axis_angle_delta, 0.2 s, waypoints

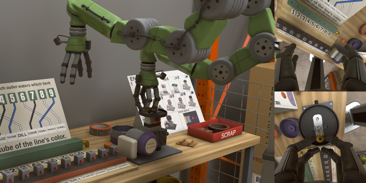R 459 -192 193, 0 0 -100, -89 45 0, 22, tips 18 -19 146, 18 19 147, -18 9 144, -18 -9 144. L 628 51 329, 0 0 -100, 14 -99 0, 126, tips 18 74 147, 18 -74 147, -18 -74 147, -18 74 147. Base. Camera -260 1416 635, 42 -88 -21, -90 -44 5

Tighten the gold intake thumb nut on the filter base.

right position: -0.9 0.2 -0.1; rotation: 0.00 0.00 1.00 31.5; gripper: 1.9; thumb: 0.1 0.2 0.0; index: 0.0 -0.3 0.0; middle: 0.0 0.3 0.3; ring: 0.0 -0.3 0.3
left position: 0.1 -0.1 0.0; rotation: -0.39 0.32 -0.86 0.8
base: 0.0 0.0 -0.1
